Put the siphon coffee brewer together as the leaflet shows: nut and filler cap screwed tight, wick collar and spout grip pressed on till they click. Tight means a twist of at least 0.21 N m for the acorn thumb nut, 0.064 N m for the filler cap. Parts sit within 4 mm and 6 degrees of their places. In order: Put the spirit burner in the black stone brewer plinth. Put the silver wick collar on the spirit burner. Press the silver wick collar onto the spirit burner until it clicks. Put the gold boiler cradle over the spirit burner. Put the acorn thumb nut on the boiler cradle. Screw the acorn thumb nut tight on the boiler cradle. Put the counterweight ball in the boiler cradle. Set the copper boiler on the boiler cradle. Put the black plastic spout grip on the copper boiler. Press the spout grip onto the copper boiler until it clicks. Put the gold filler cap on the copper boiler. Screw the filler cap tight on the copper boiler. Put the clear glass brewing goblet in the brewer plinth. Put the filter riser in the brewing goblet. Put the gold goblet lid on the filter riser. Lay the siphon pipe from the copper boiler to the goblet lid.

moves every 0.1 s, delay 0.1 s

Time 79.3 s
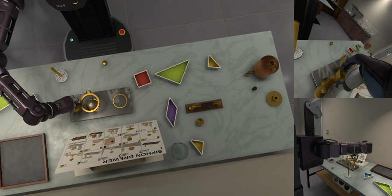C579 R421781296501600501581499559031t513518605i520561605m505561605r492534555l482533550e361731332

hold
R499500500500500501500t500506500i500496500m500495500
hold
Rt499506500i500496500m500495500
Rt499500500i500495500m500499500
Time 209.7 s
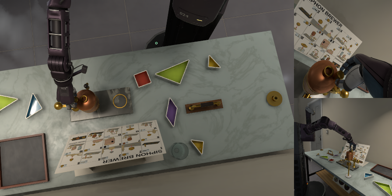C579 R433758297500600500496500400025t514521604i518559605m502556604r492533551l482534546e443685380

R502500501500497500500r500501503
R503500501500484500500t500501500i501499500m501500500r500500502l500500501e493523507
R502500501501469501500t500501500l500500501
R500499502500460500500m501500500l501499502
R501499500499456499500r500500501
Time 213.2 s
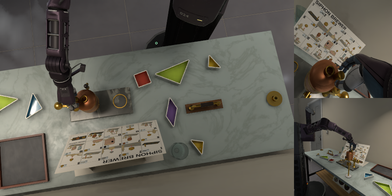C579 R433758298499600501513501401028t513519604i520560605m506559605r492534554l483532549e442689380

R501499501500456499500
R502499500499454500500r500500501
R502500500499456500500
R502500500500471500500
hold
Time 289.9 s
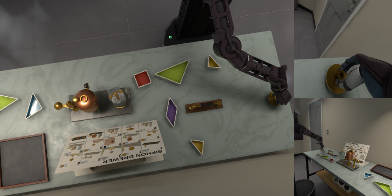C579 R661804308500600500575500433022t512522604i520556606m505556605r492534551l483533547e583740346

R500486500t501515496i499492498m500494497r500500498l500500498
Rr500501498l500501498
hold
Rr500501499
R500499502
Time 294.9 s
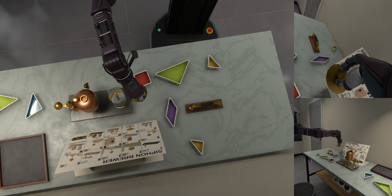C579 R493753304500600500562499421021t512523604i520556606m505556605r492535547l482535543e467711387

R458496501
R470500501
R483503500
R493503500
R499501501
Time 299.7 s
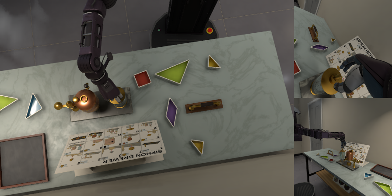C579 R473757304500600499562500421038t512514604i520564606m505564606r491534555l482532550e467713387

R536497498501505500500t501505499i500496499m500497499
R546506498500506500500t500499500i500501500m501500500
R552512498500507500500t500505499i500498500m500498499e501500499
R553514498500508500500t500499500i500501500m500501500
R553515498500508499500
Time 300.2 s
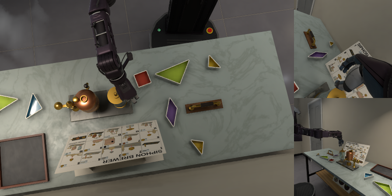C579 R492756303499600500554501416029t513519604i520560605m505560605r491534555l482532550e467712387

R552517498500507499500
R551518498500507500500
R552518498500507500500
R552517498499508499500
R552519498499508499500
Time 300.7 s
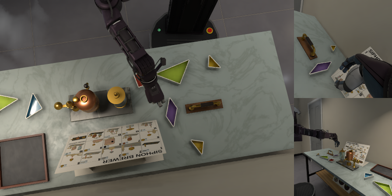C579 R519765302500600501543501410030t513518604i520561605m505561605r491534555l482532550e473715378

R552519498500507500500
R551519498500507500500
R551519498500507500500e532514476
R551521499500508500500e535514477
R550520498500507500500
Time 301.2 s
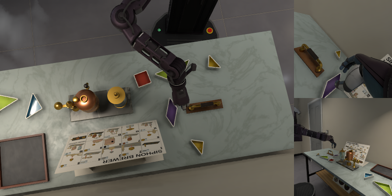C579 R545776300500600501530501405030t513518604i520561605m505561605r491534555l482532550e487723366

R549520498500507500500
R546519498499507500500
R540518499499506500500
R529514500499504500500
R519510500
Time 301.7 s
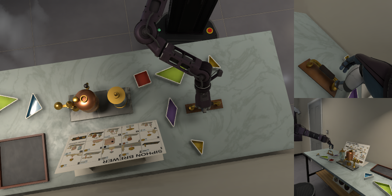C579 R569786299500600501518501402030t513518604i520561605m505561605r491534555l482532550e507732357

R510505501500501500500
hold
hold
hold
hold
R501506500499501501500
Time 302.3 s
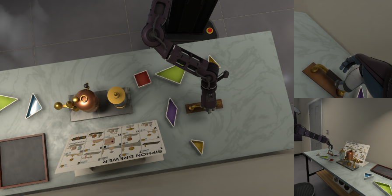C579 R574789298501600501516501401030t513518604i520561605m505561605r491534555l482532550e512734356

R501512500
R501514501
R501513501
R501511501
R501509501
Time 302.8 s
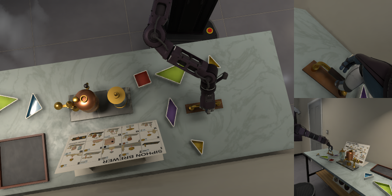C579 R574794298500600500515500401030t513518604i520561605m505561605r491534555l482532550e513737357

Re501499499
hold
hold
Rt500505501i500495501m500495501
Rt500511501i500489501m500489501
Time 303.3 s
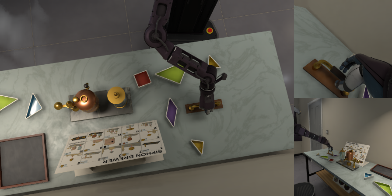C579 R574797298500600500515500401030t513518604i520561605m505561605r491534555l482532550e514738357

Rt500504500i500496500m500496500
Rt500507499i499496499m500496499
Rt501512496i499495498m500494497r500500498l501501498
Rt501515495i499492498m500492497
Rt501513496r500500497
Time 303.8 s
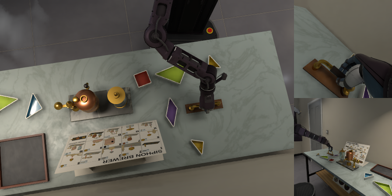C579 R574797298500600500515500401015t513526604i520554605m505554605r491534555l482533549e514738357

R501496501l500500498
R501493501r500500498
R501486501r500500498l500500498
R501481501r500500498
R501477501
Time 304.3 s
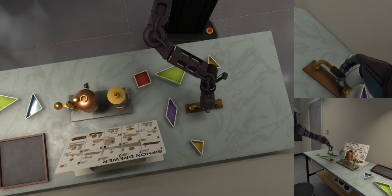C579 R574793298500600500515500401014t513527604i520553605m505553605r491534551l482533546e513737356

R501478501t501513496r500501498l500501498
R501486501
hold
Rr500501498l500501499
hold
R500498501
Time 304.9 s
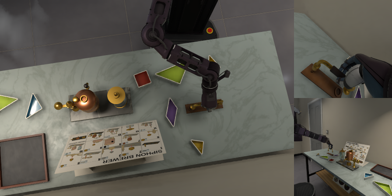C579 R574786298500600500515500401014t513527604i520553605m505553605r492535548l482535544e512733355

R495492501
R487484501
R474477502
R462472502e465481509
R455470502e461478512
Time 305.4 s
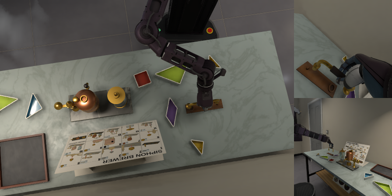C579 R566779298500600500515500401014t513527604i520553605m505553605r492535547l481535543e506730356

R453470503e462479515
R452470502e463482519
R452471502e466480520
R451472502500501500500
R451473502
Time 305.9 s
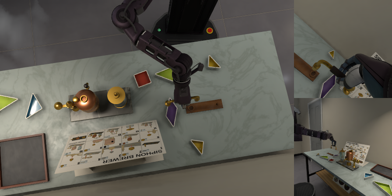C579 R541764299500600500515500401014t513527604i520553605m505553605r492535547l481535543e486720365

R451473502
R450473502
R449474502
R450475502
R450475502
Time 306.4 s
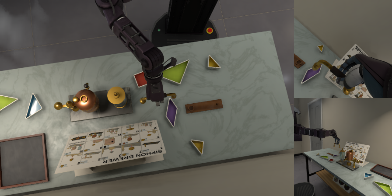C579 R514751300500600500514500401014t513527604i520553605m505553605r492535547l481535543e473712377

R449477503
R448478503500501500500
R448479502e491490514
R448481502e493490511
R447483502
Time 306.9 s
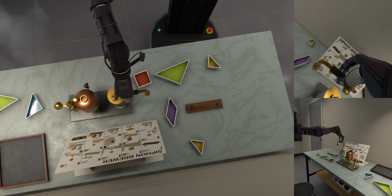C579 R486740301501600500514500401014t513527604i520553605m505553605r492535547l481535543e466707387

R446487502
R448493502
R456503502
R467511502
R481516502
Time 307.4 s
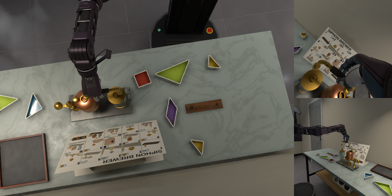C579 R460737301501600500514500401014t513527604i520553605m505553605r492535547l481535543e465706389

R493516501
R499510501
hold
hold
hold
R502501500501500500500
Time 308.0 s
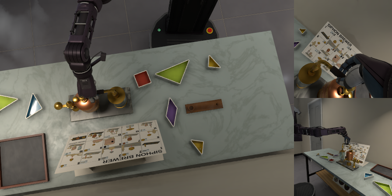C579 R456743302500600500514500401014t513527604i520553605m505553605r492535547l481535543e465708389

R502504500502499500500
R502508500
R501511501
R501510501
R501507501
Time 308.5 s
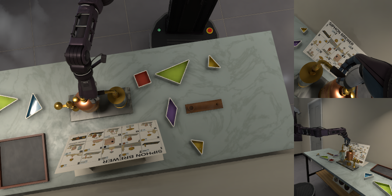C579 R456746301501600502515502401014t513527604i520553605m505553605r492535547l481535543e466709388

R501503501
hold
hold
Rt501507498i500497499m500497499
Rt499500500i500499500m500499500
Rt500498500i500502500m500502500
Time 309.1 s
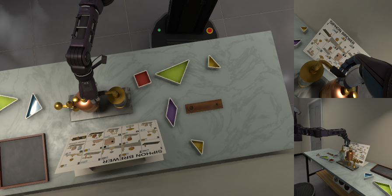C579 R456749301500600502515501401014t513526604i520553605m505553605r492535547l481535543e466710388

Rt500496500i500504500m500504500
R502500501t500493500i500508500m500508500r500500501l500500501
Rr500500503l501498503
Ri500504500m500503500r500499503l500499503
R501499501r500499505l501498503
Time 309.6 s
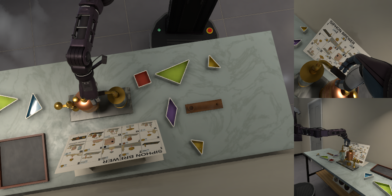C579 R456749301500600502515501401029t512519605i520561605m506561605r492535549l482534545e466710388

Rr500499504l501498503
Rr500500504l501499503
Rr500500502
Rr500500502
Rl500500501
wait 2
R501490501
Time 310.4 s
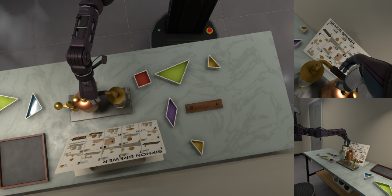C579 R456749301500600502515501401030t512518605i520561605m506560605r492534556l482532550e466710388

R501479501t500494500i500506500m500506500
R502465501t500482500i500517500m500518500
R502457501
R501455501499500500500
R501457501e504479494
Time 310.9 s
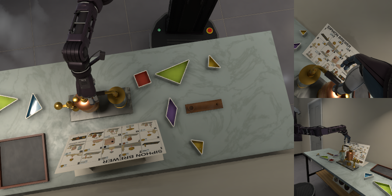C579 R456736301500600501514501401057t512505605i520575606m506575605r492534556l482532550e467706387

R502466501e504482494
R501476501
R501488501
hold
hold
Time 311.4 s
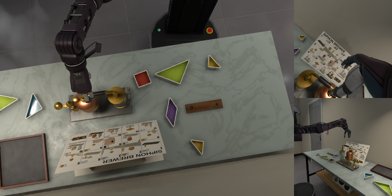C579 R456721302501600501514500401066t512500605i520578605m506578605r492534556l482532550e468699384

hold
hold
hold
hold
hold
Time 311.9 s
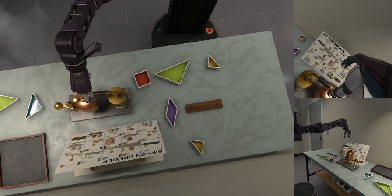C579 R456721301501600501514500401066t512500605i520578605m506578605r492534556l482532550e468699384

hold
hold
hold
hold
hold
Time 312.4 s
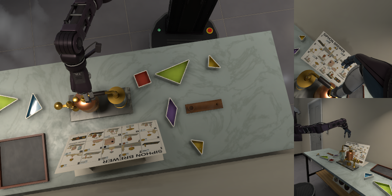C579 R456721301501600501514500401066t512500605i520578605m506578605r492534556l482532550e468699384

done
